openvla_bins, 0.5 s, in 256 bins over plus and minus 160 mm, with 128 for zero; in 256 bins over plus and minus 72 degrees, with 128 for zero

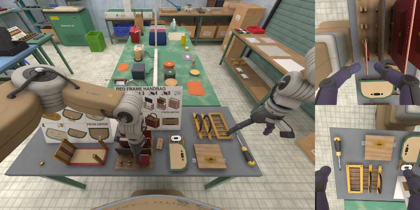R 361 110 479, 0 67 75, -100 0 0, 126, tips 0 -74 146, 0 74 147. L -81 218 561, 0 67 75, 0 -75 67, 22, tips 0 20 146, 0 -19 147. Base. Head 0 48. Camera 733, 0 -67 -74

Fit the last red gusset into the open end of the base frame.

128 128 128 128 128 128 255 128 128 128 128 128 128 129 153 156 128 129 128 45 128 128 128 128 128 128 128 128 128 128 128
